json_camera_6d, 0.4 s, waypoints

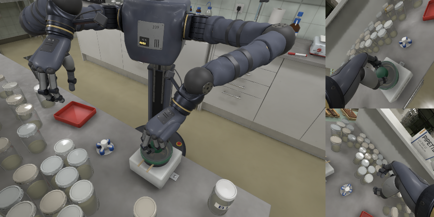R -258 -44 482, -5 77 63, -27 60 -76, 37, tips 15 21 124, 23 73 125, 6 73 125, -10 40 66, -22 39 60. L -17 107 543, -5 77 63, 85 -30 43, 29, tips 19 -24 124, 24 -69 125, 5 -68 124, -10 -43 56, -22 -41 51. Base. Camera 535, 5 -77 -63
{"right": {"position": [-0.258, -0.044, 0.482], "rotation": [0.962, 0.210, -0.177, -0.269, 0.598, -0.755], "gripper": 0.037, "thumb": [0.015, 0.021, 0.124], "index": [0.023, 0.073, 0.125], "middle": [0.006, 0.073, 0.125], "ring": [-0.010, 0.040, 0.066], "little": [-0.022, 0.039, 0.060]}, "left": {"position": [-0.017, 0.107, 0.543], "rotation": [-0.526, -0.559, 0.642, 0.849, -0.300, 0.435], "gripper": 0.029, "thumb": [0.019, -0.024, 0.124], "index": [0.024, -0.069, 0.125], "middle": [0.005, -0.068, 0.124], "ring": [-0.010, -0.043, 0.056], "little": [-0.022, -0.041, 0.051]}, "base": [0.000, 0.000, 0.000]}

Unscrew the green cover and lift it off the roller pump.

{"right": {"position": [-0.258, -0.044, 0.482], "rotation": [0.962, 0.209, -0.177, -0.269, 0.597, -0.756], "gripper": 0.037, "thumb": [0.015, 0.021, 0.124], "index": [0.023, 0.073, 0.125], "middle": [0.006, 0.074, 0.125], "ring": [-0.010, 0.040, 0.065], "little": [-0.021, 0.039, 0.060]}, "left": {"position": [-0.018, 0.107, 0.543], "rotation": [-0.920, -0.282, 0.272, 0.389, -0.568, 0.725], "gripper": 0.014, "thumb": [0.022, -0.067, 0.104], "index": [0.021, -0.046, 0.117], "middle": [0.006, -0.049, 0.116], "ring": [-0.010, -0.042, 0.056], "little": [-0.021, -0.041, 0.051]}, "base": [0.000, 0.000, 0.000]}
